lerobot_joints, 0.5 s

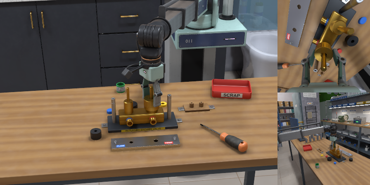R joints 23 97 197 197 0 -97 -141, 831 -327 95, 0 0 -100, -88 -48 0, 53. Torso joints 503. Base. Camera 2130 -461 798, -89 6 -46, 8 100 -2
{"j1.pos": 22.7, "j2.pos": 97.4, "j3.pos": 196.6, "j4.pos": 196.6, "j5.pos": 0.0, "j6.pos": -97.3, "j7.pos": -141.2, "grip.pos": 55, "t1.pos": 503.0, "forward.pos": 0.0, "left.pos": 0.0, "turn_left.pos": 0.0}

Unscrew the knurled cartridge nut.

{"j1.pos": 22.7, "j2.pos": 97.4, "j3.pos": 196.6, "j4.pos": 196.6, "j5.pos": 0.0, "j6.pos": -97.3, "j7.pos": -141.2, "grip.pos": 66, "t1.pos": 503.0, "forward.pos": 0.0, "left.pos": 0.1, "turn_left.pos": 0.0}
